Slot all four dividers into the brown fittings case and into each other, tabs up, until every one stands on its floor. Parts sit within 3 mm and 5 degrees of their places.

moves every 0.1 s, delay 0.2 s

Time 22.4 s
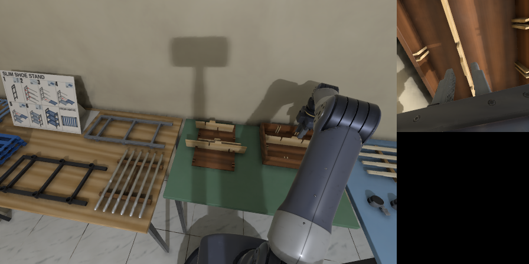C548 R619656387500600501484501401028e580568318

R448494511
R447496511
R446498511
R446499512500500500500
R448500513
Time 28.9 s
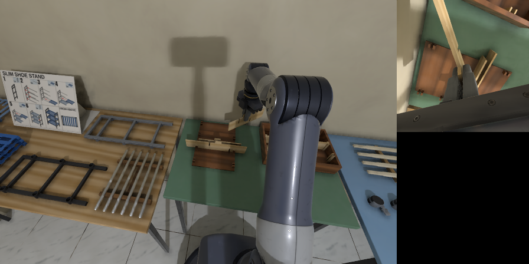C548 R557642396500600501551501414004e547554316

R536499486500481500500
R535499486500481499500
R535499487500481499500
R536500488500481500500
R537502490500481500500
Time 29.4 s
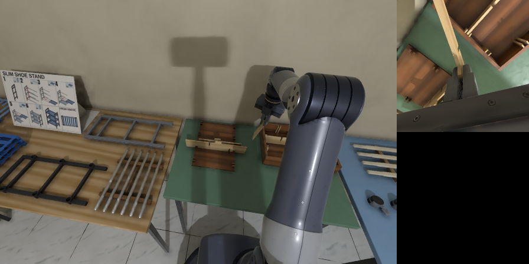C548 R576642388501600501579500438004e555551312

R536505491500481500500
R535509491500481500500
R534514491500482500500
R528519493500486499500
R519522496500491499500
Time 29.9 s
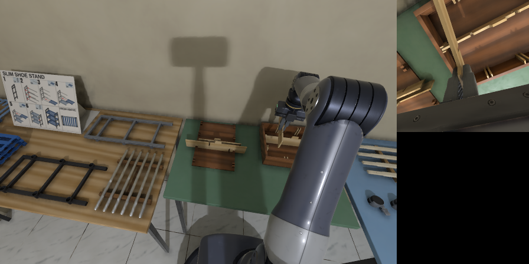C548 R596645383500600501596500471004e565552310

R510520497500494500500
R504514498
R501507499
hold
hold
